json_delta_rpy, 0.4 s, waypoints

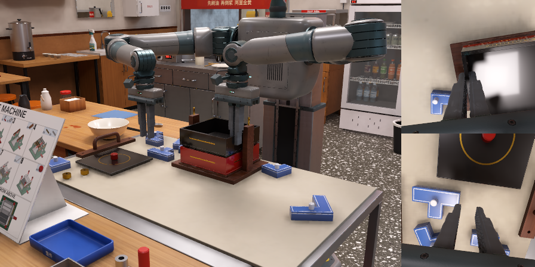R 528 -238 82, -1 0 -100, 0 -100 0, 27. L 513 130 126, 0 -1 -100, -1 -100 1, 6. Base. Camera 1533 827 517, -74 -61 -29, -63 78 -1

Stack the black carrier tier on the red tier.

{"right": {"position": {"x": -0.1, "y": -1.0, "z": 0.5}}, "left": {"position": {"x": 0.0, "y": 0.0, "z": -6.0}, "rotation": {"roll": -0.5, "pitch": 0.2, "yaw": 0.0}, "grip": 0.00}, "base": {"forward": -0.7, "left": -0.5, "turn_left": 0.0}}
